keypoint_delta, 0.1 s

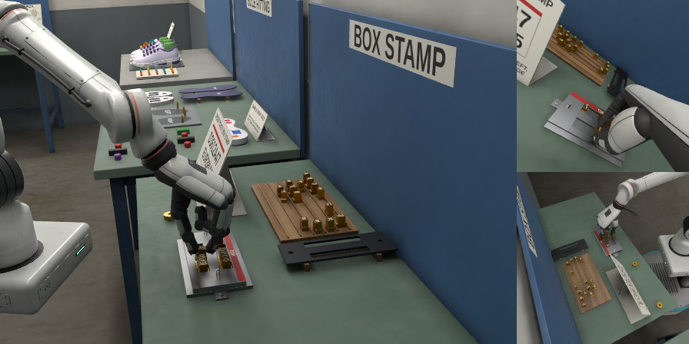R -128 514 983, -9 100 -2, 98 9 16, 2, tips 21 50 177, 23 82 179, 9 62 94, -14 59 84, -31 58 76. Base. Camera 563, -1 35 94, 100 4 0

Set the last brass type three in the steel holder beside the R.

R482501495533504509524499507t501507498i501494498m500500501r500499500l501499501 B500500500
